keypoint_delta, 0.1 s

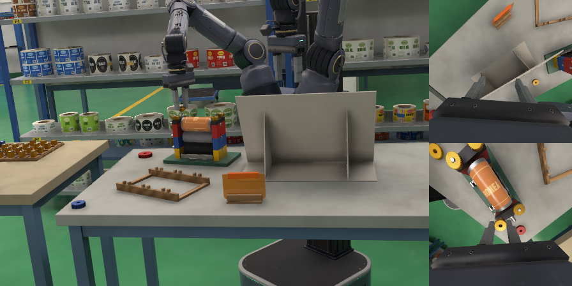R -149 369 1932, 0 100 0, -80 0 -60, 26. L 197 242 1586, 0 100 0, -62 0 79, 66. Base. Camera 565, -2 26 97, 100 8 0

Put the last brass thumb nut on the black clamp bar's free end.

R500506499479499485520499516 L500500500 B500500500
